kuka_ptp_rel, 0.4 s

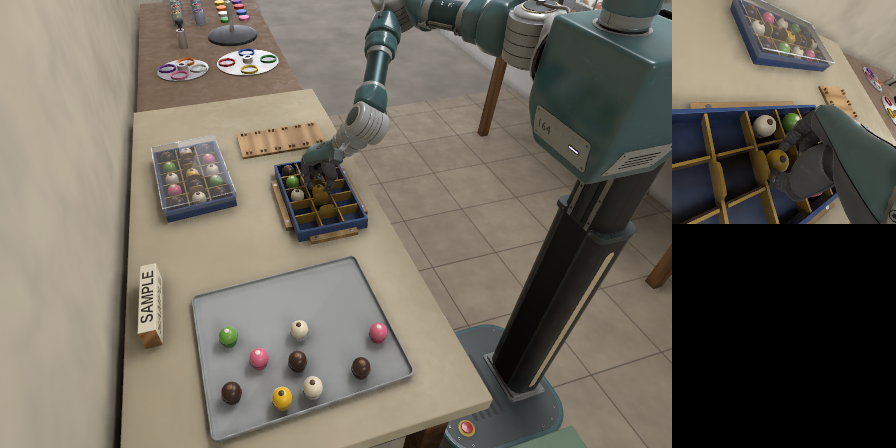R joints 84 68 -118 124 -150 78 -62, 443 -300 889, 2 -1 -100, 73 -69 2, 13, tips 15 26 124, 16 65 125, 7 45 64, -10 42 58, -22 41 52. Torso joints 753. Base. Camera 653 523 1559, -22 -70 -68, -96 29 0

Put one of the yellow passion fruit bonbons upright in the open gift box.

PTP_REL {A1 -0.26, A2 -0.15, A3 -0.06, A4 -0.21, A5 -0.22, A6 -0.15, A7 0.20}
GRIP(17.4)
SET_thumb({thumb_x -0.9, thumb_y -9.7, thumb_z 1.4})
SET_index({index_x -1.0, index_y 8.9, index_z 1.8})
